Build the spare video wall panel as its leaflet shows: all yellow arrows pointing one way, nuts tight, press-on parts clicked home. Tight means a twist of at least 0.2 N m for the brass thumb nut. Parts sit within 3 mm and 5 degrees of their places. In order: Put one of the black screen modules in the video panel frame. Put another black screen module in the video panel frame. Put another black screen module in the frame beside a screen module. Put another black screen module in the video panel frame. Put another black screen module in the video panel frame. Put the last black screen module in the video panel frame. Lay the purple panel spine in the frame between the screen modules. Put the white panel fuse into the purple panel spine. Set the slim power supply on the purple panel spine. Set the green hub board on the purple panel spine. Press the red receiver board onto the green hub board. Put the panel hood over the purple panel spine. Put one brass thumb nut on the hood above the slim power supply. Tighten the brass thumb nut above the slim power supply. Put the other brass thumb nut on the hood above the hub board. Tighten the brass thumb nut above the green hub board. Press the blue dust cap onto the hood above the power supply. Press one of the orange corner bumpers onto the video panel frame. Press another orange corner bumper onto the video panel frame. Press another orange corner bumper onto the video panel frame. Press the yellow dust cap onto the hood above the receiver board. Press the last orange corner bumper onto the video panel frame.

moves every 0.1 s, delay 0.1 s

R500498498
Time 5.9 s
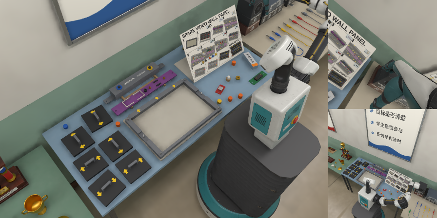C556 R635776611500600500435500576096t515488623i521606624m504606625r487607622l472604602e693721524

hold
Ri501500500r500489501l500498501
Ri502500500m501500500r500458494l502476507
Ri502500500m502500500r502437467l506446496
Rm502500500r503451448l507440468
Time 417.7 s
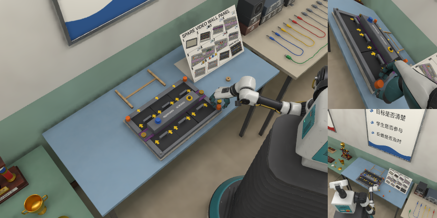C556 R570827476499600500406500533040t515518624i524573625m506573625r490540559l478541553e665790437

Ri500501500
Ri500501500r500500502l500500503
R500494499r500500502l500500502
R500486499r500500502
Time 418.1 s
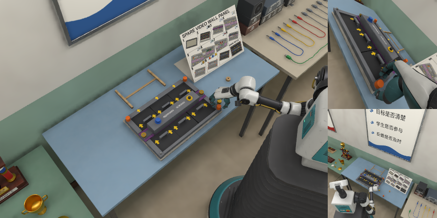C556 R570827476500600500406500533040t515519624i524574625m506574625r490540563l478540558e665790437

R500481504500504500500r500500502
R502482511500511499500r500500502
R504488519500518499500r500500502
R505494524500523500500
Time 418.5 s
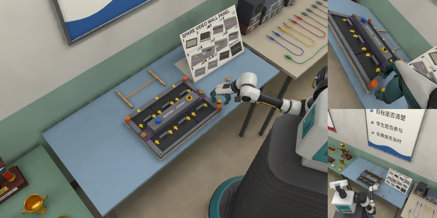C556 R571820481500600499411500547040t515519624i524574625m506574625r490540565l478539559e664790440

R506498526500525500500
R506499525501524499500
R504504519501519499500
R502511511501511500500
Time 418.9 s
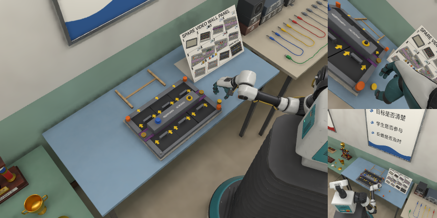C556 R573821491500600499431501573040t515519624i524574625m506574625r490540566l478539559e662790442

R501512504501505500500
hold
hold
R499499499
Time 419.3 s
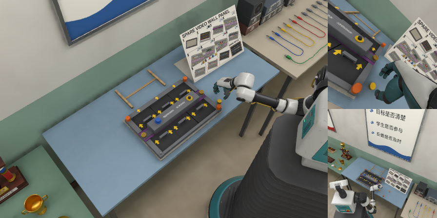C556 R574824492500600500435500576040t515519624i524574625m506574625r490540566l478539559e662790441

hold
R499501499
R500508499
R500517499
R500522498
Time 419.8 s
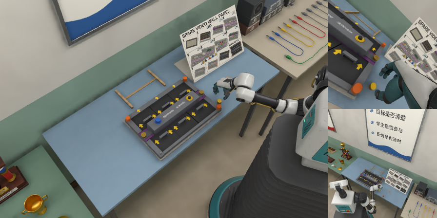C556 R574827492500600500435500576040t515519624i524574625m506574625r490540566l478539559e662790440

R500523499
R500521499
R500517499
R500509499
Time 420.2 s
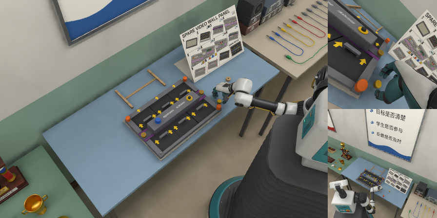C556 R574836492500600500435500576040t515519624i524574625m506574625r490540566l478539559e661791437

hold
R500499499
hold
hold
Rt500505500i500495500m500495500
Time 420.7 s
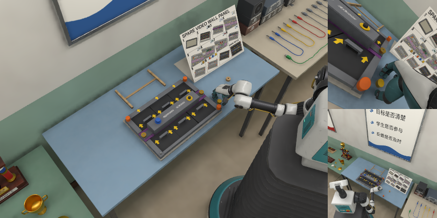C556 R574838492500600500435500576040t515519624i524574625m506574625r490540566l478539559e662791437

hold
Ri500495500m500495500
Rt500504500i500495500m500495500
Ri500495500m500495500
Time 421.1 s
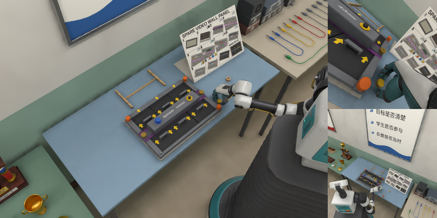C556 R574838492500600500435500576029t515524624i524568625m506568625r490540566l478539559e662791437

Rt500504500i500495500m500495500
Rt500504500i500495500m500495500
Rt500504500i500495500m500495500
Rt500499500i500494500m500499500
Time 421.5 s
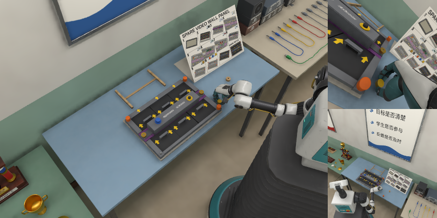C556 R574838492500600500435500576020t515527624i524562626m506562626r490540566l478539559e662791437

Rt500505499i499498499m500498499
Rt501515496i499495498m500494497r500500497l501500498
Rt502518495i499495498m500493497
R500493499t502516496i499493498r500500497l501500497
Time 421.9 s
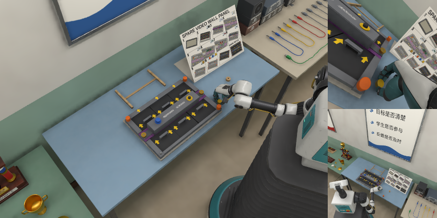C556 R574838492500600500435500576018t515529624i524561626m506562625r490540564l479539558e662791437

R500482499i498492498m500492497r500500497
R500469500t501516496i498491497r500500497l501500498
R499457500m499491497r500500497l500500498
R494451498500498500500t501517495m499491496r500500497l500500498
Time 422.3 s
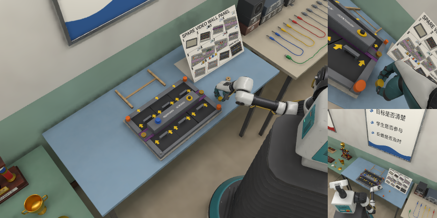C556 R574827492500600500435500576017t515529624i524561626m506561625r490540561l479540555e662790440

R486449497500495500500t502519494i499491497l500500498
R473459494499491500500t502521493i498490496m500490495r500501498l500501498
R458475492499486499500t502522492i498489496r500501498l500501498
R447486490500482499500
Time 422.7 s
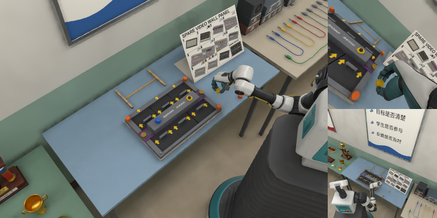C556 R564810490500600500425500567017t515529624i524561625m506561625r490541558l479540552e650790444

R443491489500481500500t502522493r500501499l500501499
R445493489500481501500
R449493491500482501500
R457494492500484501500r499501499
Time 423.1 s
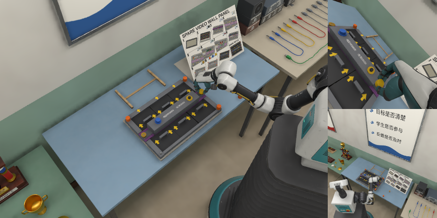C556 R540808486500600499410501544017t515529624i524561625m506561625r490541557l478541551e627787441

R467495493500488501500
R480497495501493500500
R492497497
hold
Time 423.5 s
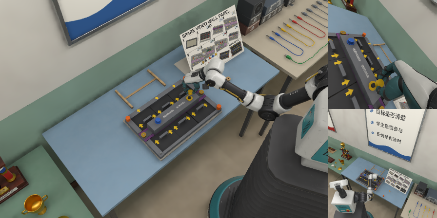C556 R530807485501600500405501532017t515529624i524561625m506561625r490542556l478541551e618784441

R501498499500500501500
hold
hold
R501499499
hold
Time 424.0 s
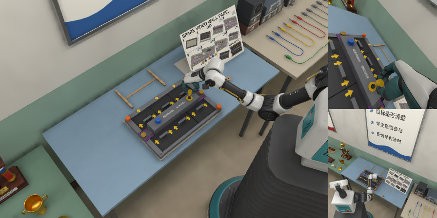C556 R530807485500600500405500532017t515529624i524561625m506561625r490542556l478541551e619784441

R502498499
R502498499
R502499499
hold
hold
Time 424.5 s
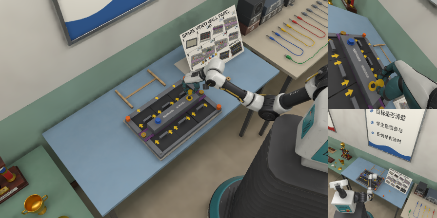C556 R531807485500600500405500532017t515529624i524561625m506561625r490542556l478541551e619784441

hold
R500503499
R500508499
R500511498
R500510499
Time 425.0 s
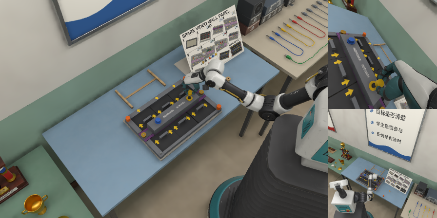C556 R531810485500600500405500532017t515529624i524561625m506561625r490542556l478541551e620785441

R500511499
R500510499
R500506498
R500503499
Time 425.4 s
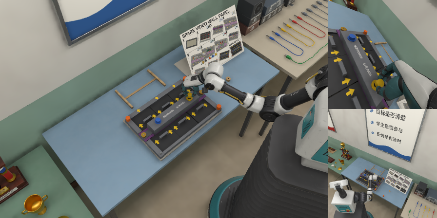C556 R530814485500600500405500532017t515529624i524561625m506561625r490542556l478541551e620785440

R501502499
R501503499
R501503499
R500502499
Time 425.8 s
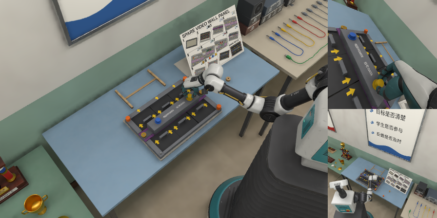C556 R530816485500600500405500532017t515529624i524561625m506561625r490542556l478541551e621785440

hold
R500499498
hold
hold
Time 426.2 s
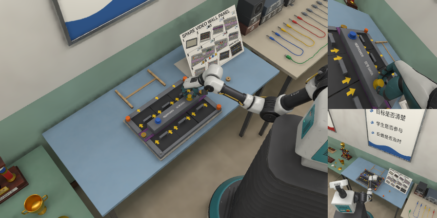C556 R530817485500600500405500532017t515529624i524561625m506561625r490542556l478541551e621785440

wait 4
R500497499
hold
R500498499
hold
hold
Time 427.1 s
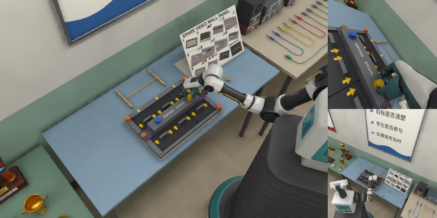C556 R530817485500600500405500532017t515529624i524561625m506561625r490542556l478541551e621785440

hold
R500500499
R500503499
R500505498t503523492m499491496r500501500
R500506498
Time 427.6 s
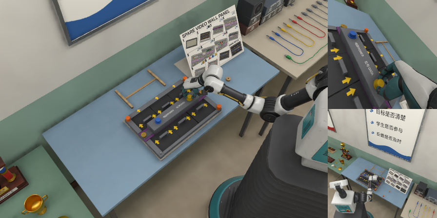C556 R530818485500600500405500532016t515529624i524560625m506561625r490542556l478541551e621785439

R500507498
R500507499
R500506499
R500502499
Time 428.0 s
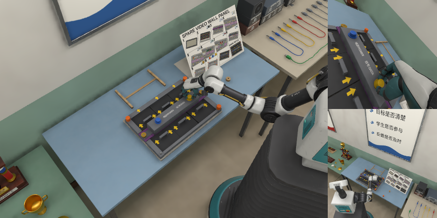C556 R530818485499600500405499532016t515529624i524560625m505560625r490543556l478541551e621785439

R500499499
R500496499
R500494498
hold
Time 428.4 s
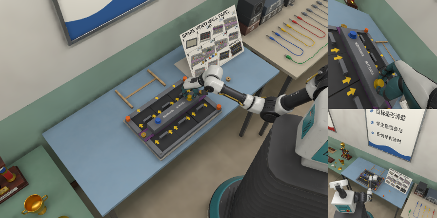C556 R530818485500600500405500532016t515529624i524560625m505561625r490543556l478541551e621786439

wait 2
R500495499t501512497i499495498m500495498
Rt500499500i500499500m500499500
Rt500498500i500502500m500502500
Rt500496500i500504500m500504500
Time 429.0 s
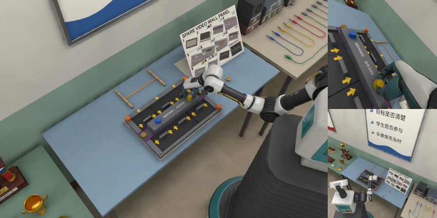C556 R530817485500600500405500532020t515526624i524561625m505562626r490543556l478541551e621785439

Rt500491500i500512500m500512500r500499502l500499501
R501499499t500491500i500512500m500511500r500499504l500499504
Rt500495500m501508500r500499503l500499503
Rt501500500r500499506l501499505
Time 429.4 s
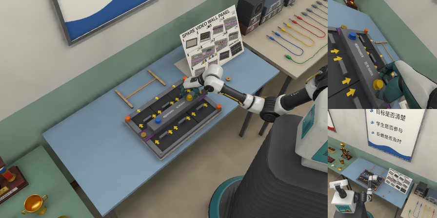C556 R530817485500600500405500532040t514518624i524574625m506574625r490542560l478540554e621785440

Rr500499505l501499504
Rt500501500r500499505l501499504
R501494498r500500502
R501485498r500500501
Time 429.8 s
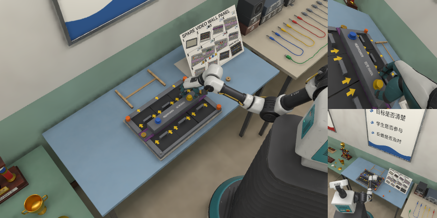C556 R530816485500600500405500532040t515519624i524574625m506574625r490540565l479539559e621785440

R508480500500503500500
R521481504500509500500
R535488507500514500500
R545493509500518500500
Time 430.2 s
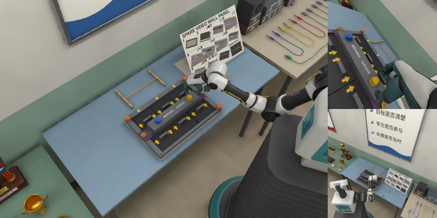C556 R538810487500600500410500543040t515519624i524575625m506575625r490540566l479539559e626787441

R550498509500520500500
R551499510500520499500
R550499510500520499500
R550499510500520499500
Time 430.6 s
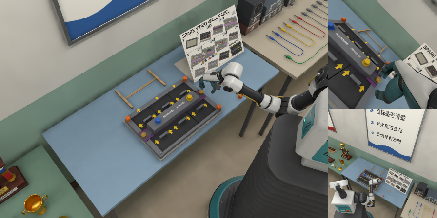C556 R559809491500600500426500567040t515519624i524575625m506575625r490540566l479539559e645790443

R550500510500521500500
R550500510500521500500
R551500510500521499500
R550499510500520499500
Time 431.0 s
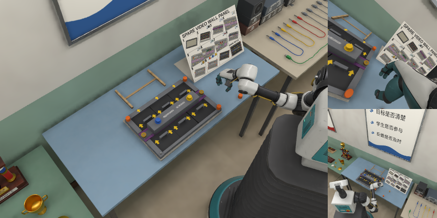C556 R581810495499600500450500586040t515519624i524575625m506575625r490540566l479539559e666787449

R549499510500520499500
R550501510500521499500
R541510508500517500500
R526524505500511500500
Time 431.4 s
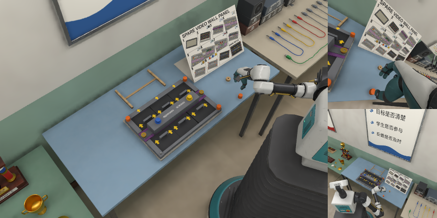C556 R601812500499600500475500597040t515519624i524575625m506575625r490540566l479539559e687773461

R513531502500507499500
R503527499
R499517499
R499507500
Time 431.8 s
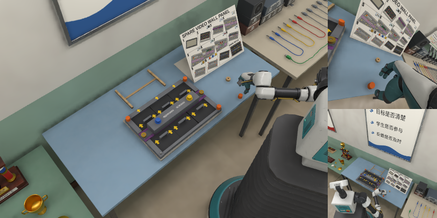C556 R605823500500600500481500598040t515519624i524575625m506575625r490540566l479539559e687777453

R499501500
hold
hold
hold
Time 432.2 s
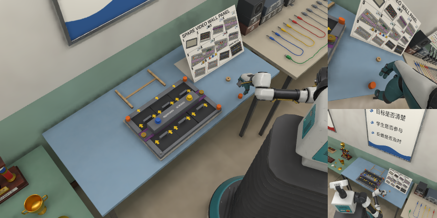C556 R605823500500600500481500598040t515519624i524575625m506575625r490540566l479539559e687777453

hold
R498499499
R497499500
hold
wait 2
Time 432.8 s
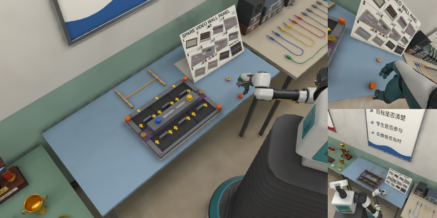C556 R604823501500600500481500598040t515519624i524575625m506575625r490540566l479539559e687778453

R500508499
R500518499
R499524499
R499524500
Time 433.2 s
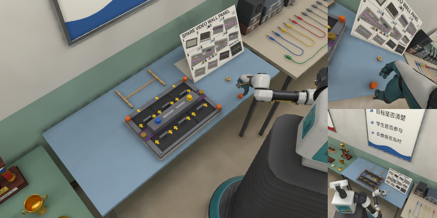C556 R605828501500600500481500598040t515519624i524575625m506575625r490540566l479539559e685780449

R499522500
R499517500
R499509499
hold
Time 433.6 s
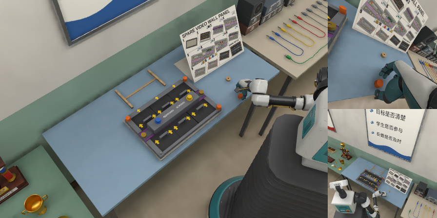C556 R605837501500600500481500598040t515519624i524575625m506575625r490540566l479539559e684782445

hold
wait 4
R500499500
hold
hold
